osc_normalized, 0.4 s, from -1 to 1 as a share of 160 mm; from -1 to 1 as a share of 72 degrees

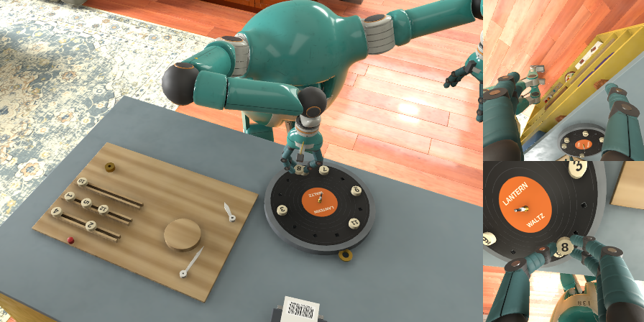R 421 -116 89, 0 -1 -100, -45 -89 1, 18, tips 0 -17 145, 12 18 147, -12 17 146. L 370 382 186, 0 1 -100, 100 -2 0, 126, tips 0 75 145, 12 -74 147, -12 -74 146. Base. Camera 1119 -456 986, -64 16 -75, 24 97 0

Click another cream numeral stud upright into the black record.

[0.093, 0.626, -0.017, 0.001, 0.002, 0.295, 0.96, 0.000, 0.000, 0.000, 0.000, 0.000, 0.000, 0.000, 0.000, 0.000, 0.000, 0.000, 0.000, 0.000, 0.000, 0.000, -1.00, 0.000, 0.000, 0.000, 0.000, 0.000, 0.000, 0.000, 0.000, 0.000, 0.000, 0.000, 0.000]
